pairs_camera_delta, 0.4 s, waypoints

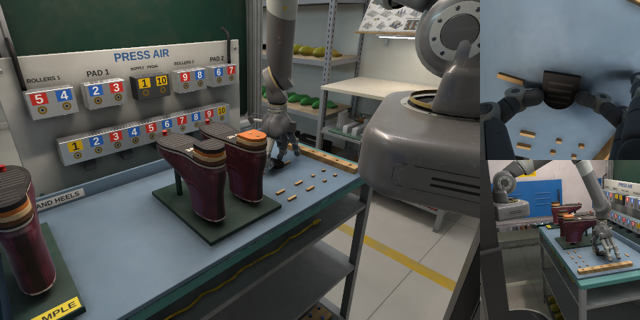R 119 8 1030, 2 90 43, 55 -37 75, 44, tips 0 -36 159, 30 111 168, 0 32 160, -30 109 169. Base. Camera 479, -2 -91 -42

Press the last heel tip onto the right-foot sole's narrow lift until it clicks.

position x=-9 y=-35 z=-38 rotation rx=+0.0 ry=-0.5 rz=-0.2 grip=-14 thumb thumb_x=+0 thumb_y=+11 thumb_z=-4 index index_x=+0 index_y=-4 index_z=+2 middle middle_x=+0 middle_y=-16 middle_z=-7 ring ring_x=+0 ring_y=-4 ring_z=+3 | base forward=+0 left=+0 turn_left=+0.0
